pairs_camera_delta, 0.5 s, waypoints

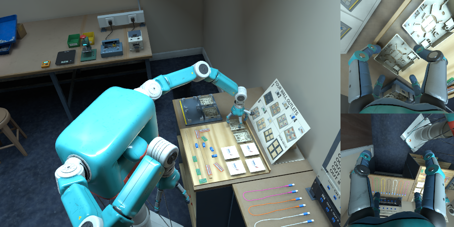R -8 263 967, 6 72 69, 47 -63 62, 126, tips 0 -73 123, 72 0 123, 0 72 123, -72 0 123. L 411 44 1787, 5 71 70, 15 68 -71, 90, tips 0 52 123, 52 0 123, 0 -52 123, -52 0 123. Base. Camera 2170, -7 -72 -69

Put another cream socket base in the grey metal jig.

R: position x=+0 y=+0 z=+0 | L: position x=+3 y=+21 z=+22 rotation rx=-0.3 ry=+0.2 rz=-0.2 grip=+1 thumb thumb_x=+0 thumb_y=-1 thumb_z=+0 index index_x=+0 index_y=+0 index_z=+0 middle middle_x=+0 middle_y=+0 middle_z=+0 ring ring_x=+0 ring_y=+0 ring_z=+0 | base forward=+0 left=+0 turn_left=+0.0
